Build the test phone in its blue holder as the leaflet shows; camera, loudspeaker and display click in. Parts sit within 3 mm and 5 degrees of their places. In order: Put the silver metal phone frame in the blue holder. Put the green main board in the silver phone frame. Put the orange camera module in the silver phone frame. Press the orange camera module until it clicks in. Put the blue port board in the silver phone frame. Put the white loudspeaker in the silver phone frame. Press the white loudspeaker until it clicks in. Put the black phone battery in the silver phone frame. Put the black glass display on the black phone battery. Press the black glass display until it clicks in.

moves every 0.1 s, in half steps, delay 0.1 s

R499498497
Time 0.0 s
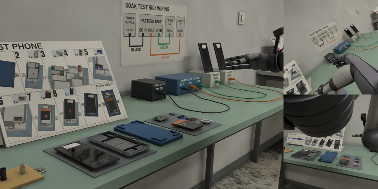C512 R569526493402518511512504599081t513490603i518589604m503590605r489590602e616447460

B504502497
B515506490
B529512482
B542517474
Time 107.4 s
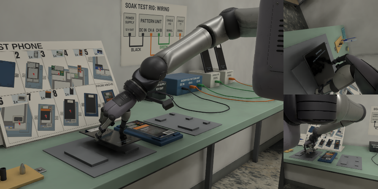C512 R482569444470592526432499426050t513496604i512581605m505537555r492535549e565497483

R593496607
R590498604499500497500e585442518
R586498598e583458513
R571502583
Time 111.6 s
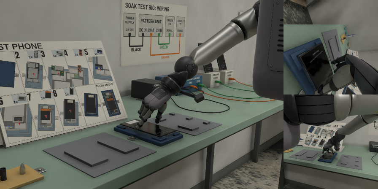C512 R505571473469591527433499425056t512492604i512585605m505536562r492534555e593488491

hold
hold
hold
R511498511t500501501
R523496524
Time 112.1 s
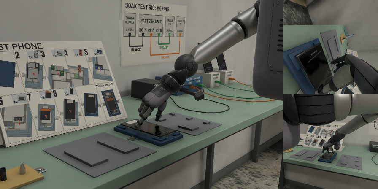C512 R505570473469591527433499425056t512492604i512585605m505536562r492534555e593488491

R539494539
R546496546
R542504542
R530514529
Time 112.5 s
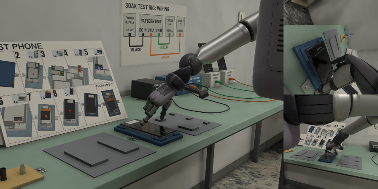C512 R510569478469591527433499425055t512493604i512585605m505536562r492534555e601491491

R515520517
R506522507
R502522501
R501522498i501501500
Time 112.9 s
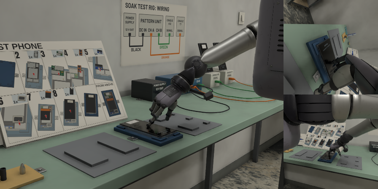C512 R514572482469591527433499425055t512493604i512585605m505536562r492534555e605494491

R498528499
R498532499
R498536499i505499501
R498538499i506497502
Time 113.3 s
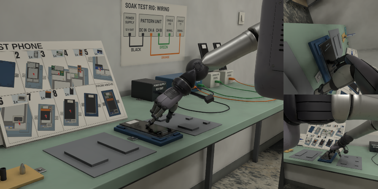C512 R514573482466590526433497426057t512493604i509588603m505536562r492534555e606496491

R498538499i507496503
R496534499i508494503
R496522499i509492504
R496508499i509490505
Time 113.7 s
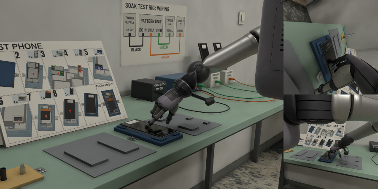C512 R514574483464590526433494426058t512493604i508592602m505536562r492534555e607498491

R496494499i510488505
R498480499i510488505
R500474500i509489504
R503472499505500493500i506491503
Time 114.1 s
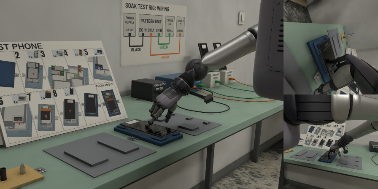C512 R513572482467591526433496426056t512493604i513587605m505536562r492534555e606496491

R503478499
Ri498502499
Ri495506498
Ri494507498
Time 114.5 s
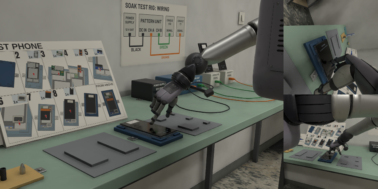C512 R514569482469591527433499426052t512493604i519579607m505536562r492534555e606492491

hold
hold
Rt504502501i500504499m500500501
Rt527517501i502509497m499502515r500499506
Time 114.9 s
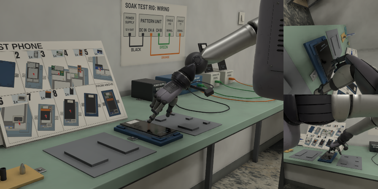C512 R514569482469591528433500426055t512493604i513585605m505536562r492534555e606492491

Rt547542491i505521490m498523538r499507528
Rt546565474i508530480m498567538r496541545
Rt517574461i507525481m499584514r494579528
Rt490559465i505514487m500572486r495579502
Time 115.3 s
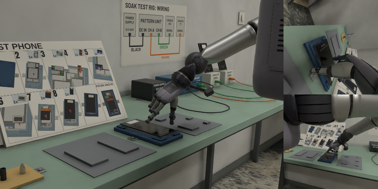C512 R514569482469591528433500426040t558527598i517604596m503556600r491539583e606492491

Rr497550484
Rt488513492i500501499m500512490
Rt496498502i495483512m500486510r500497502
Rt495484509i492456521m500439516r502464515
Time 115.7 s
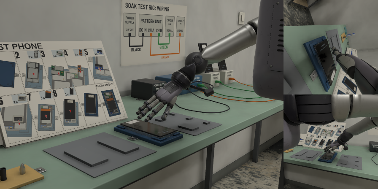C512 R514569482469591528433500426025t551584564i522616587m503627588r486616588e606492491

Rt486471510i494435517m501414489r504427500
Rt476462503i497443505m502429464r505426469
Rt475466495m502466460r505453455
Rt483478495i500489498
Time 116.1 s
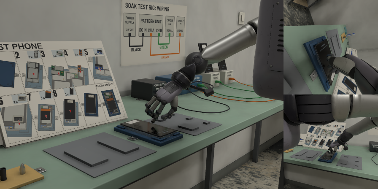C512 R514569482469591528433500426000t536561574i514555608m504544585r489548590e606492491

Rt491489498i500497499m500499493
Rt496497498r500500496
R497498497498500499500t499499499m500500499
R493498495492500499500t498499498i500499500
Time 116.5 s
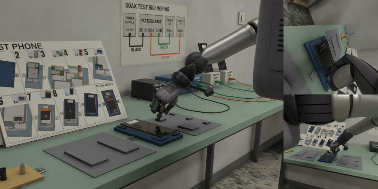C512 R514569482469591528433500426000t520539569i514542605m505537563r492534556e606492491

R490500492484500496500
R487500489478500496500
R485500488476500495500
R484500487476500495500
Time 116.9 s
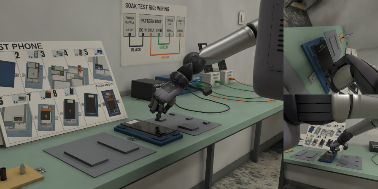C512 R513569481471593521433496426000t518538568i514541605m505537563r492534555e605494491

R484500487474500494500
R484500487474500494500
R485500488474500494500
R485500488474500494500
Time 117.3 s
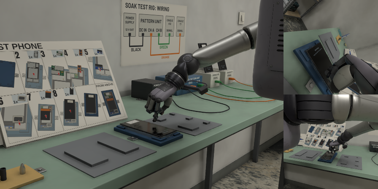C512 R510569479474596507433487427000t518538567i514540605m505537563r492534555e603498491

R486500486474500494500
R484502485474500494500
R484502487474500494500
R484502487474500494500
